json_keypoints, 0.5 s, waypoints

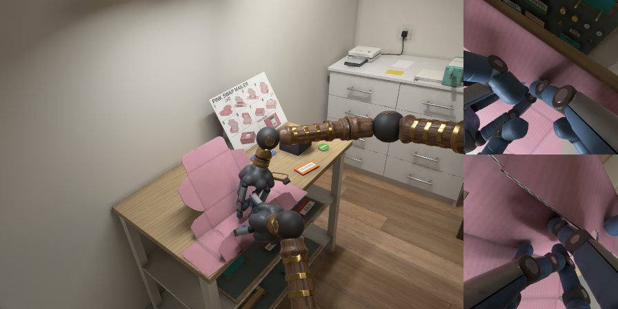R 816 15 828, 6 41 -91, 5 91 41, 0, tips 0 29 159, 22 4 187, -1 37 190, -32 3 189. L 737 59 844, 70 -33 -64, -57 27 -77, 9, tips 0 -6 175, 34 0 132, 0 -35 132, -35 0 132. Base. Camera 172 698 1683, 60 -59 -54, -74 -67 -10
{"right": {"points": [808.5, -34.0, 937.5, 815.3, 6.1, 824.1, 816.4, 24.3, 832.4], "thumb": [0.0, 28.9, 159.1], "index": [22.4, 4.1, 187.3], "middle": [-1.0, 37.3, 190.3], "ring": [-32.5, 3.4, 189.4]}, "left": {"points": [653.6, 99.0, 919.9, 728.9, 62.9, 832.6, 745.3, 55.1, 854.6], "thumb": [0.0, -6.4, 174.8], "index": [34.1, -0.2, 132.1], "middle": [-0.2, -34.6, 132.1], "ring": [-34.5, 0.2, 132.1]}, "base": [0.0, 0.0, 0.000]}

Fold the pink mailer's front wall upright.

{"right": {"points": [804.2, -31.9, 924.4, 810.2, 7.6, 810.8, 811.1, 25.9, 819.0], "thumb": [0.0, 30.1, 158.1], "index": [52.3, -6.7, 192.4], "middle": [-1.0, 35.1, 190.2], "ring": [-30.2, 2.6, 189.1]}, "left": {"points": [601.1, 98.8, 951.3, 670.9, 74.0, 854.1, 699.8, 63.1, 888.7], "thumb": [0.0, 12.2, 184.4], "index": [34.8, -0.3, 132.3], "middle": [-0.1, -34.7, 132.7], "ring": [-34.8, 0.2, 131.9]}, "base": [-0.2, 0.1, 0.000]}
